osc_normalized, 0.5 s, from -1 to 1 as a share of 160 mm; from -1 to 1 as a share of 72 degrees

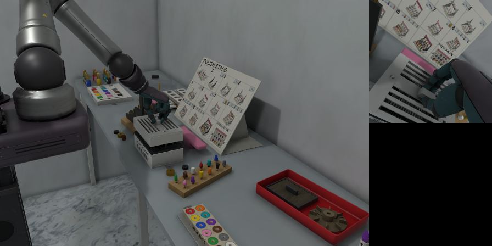R 426 129 138, 2 -2 -100, 100 -9 2, 9, tips 15 33 124, 23 57 126, 6 57 125, -10 42 56, -22 41 51. Base. Camera -23 -860 599, 45 80 -40, 87 -49 1

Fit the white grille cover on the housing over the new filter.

[0.001, 0.001, -0.033, 0.003, -0.001, 0.000, 1.00, 0.000, 0.000, 0.000, 0.000, 0.000, 0.000, 0.000, 0.000, 0.000, 0.000, 0.000, 0.000, 0.000, 0.000, 0.000, 0.000, 0.000, 0.000]
